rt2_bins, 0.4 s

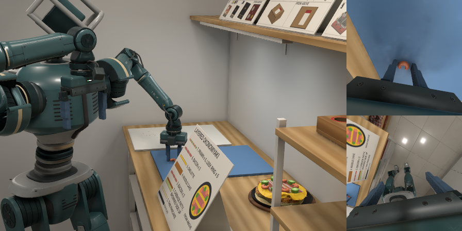R 323 -141 398, 0 0 -100, 0 -100 0, 110. L 61 562 24, -1 1 -100, 92 39 0, 37. Base. Camera 1221 -893 711, -60 76 -25, 78 62 0

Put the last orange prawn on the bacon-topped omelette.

0 128 128 128 128 128 128 0 128 128 128 128 128 128 188 128 128 128
